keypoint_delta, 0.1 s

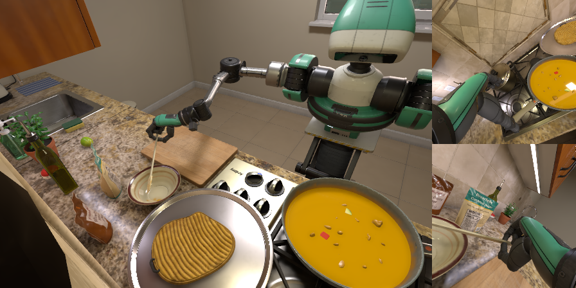R -280 523 702, -56 82 -10, -83 -56 2, 0, tips 17 37 105, 19 53 108, 7 45 63, -10 43 56, -22 42 51. L 481 260 276, 0 100 0, 61 0 79, 96, tips 15 12 123, 21 -106 124, 4 -106 125, -13 -107 122, -28 -104 102. Camera 644, -5 62 78, 100 8 0

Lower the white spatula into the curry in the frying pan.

R510465496499501499499501499t500505498i501495497m500500500r500500500l500500500 L500500500
